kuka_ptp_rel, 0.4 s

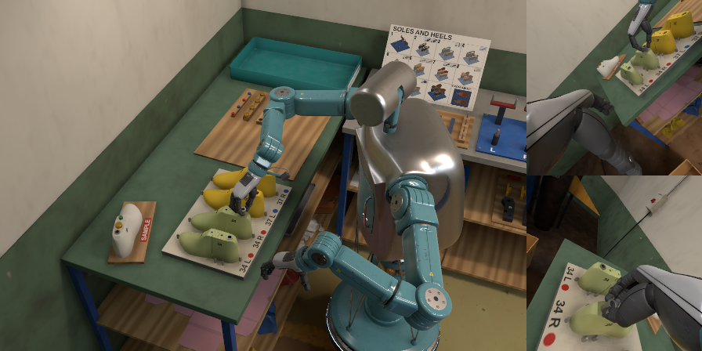R joints 96 22 -85 103 52 -69 53, 550 12 940, 9 0 -100, 85 52 7, 8, tips 15 35 124, 24 58 125, 6 56 125. L joints 32 80 -3 122 89 -74 4, 449 350 997, 0 0 -100, -87 50 0, 96, tips 15 12 123, 21 -106 124, 4 -106 125. Torso joints 235. Base. Camera 570 1283 2246, -5 -74 -67, -100 10 -3

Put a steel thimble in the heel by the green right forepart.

R: PTP_REL {A1 -0.33, A2 0.94, A3 0.17, A4 -0.26, A5 1.70, A6 2.56, A7 -4.41}
R: GRIP(0.0)
